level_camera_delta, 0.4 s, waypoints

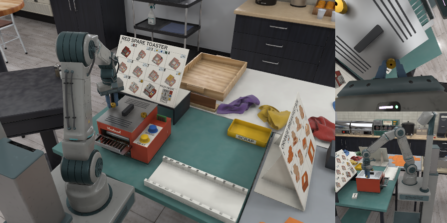R -257 725 1083, 0 100 1, -87 0 -50, 25. Base. Camera 913, 0 58 82, 100 0 0

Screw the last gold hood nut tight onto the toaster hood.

R500500499500443499515 B500500500
